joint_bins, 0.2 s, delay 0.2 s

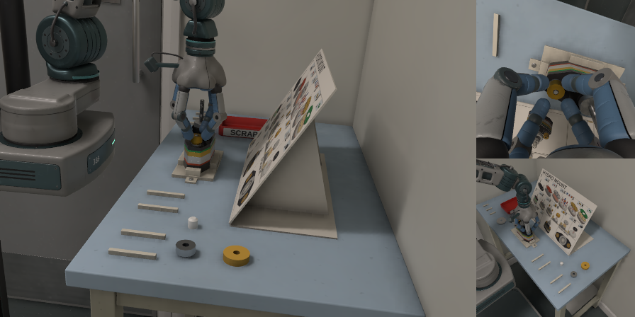R joints -87 103 4 124 0 52 -74, 360 80 102, 0 0 -100, 53 85 0, 30, tips 0 -25 157, 25 0 158, 0 24 157, -25 0 158. Torso joints 593. Base. Camera 476 -888 430, -2 93 -37, 100 5 7

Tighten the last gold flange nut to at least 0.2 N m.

128 128 128 128 128 128 128 48 128 128 128 128 128 128 128 128 128 128 128 128 128 128 128 128
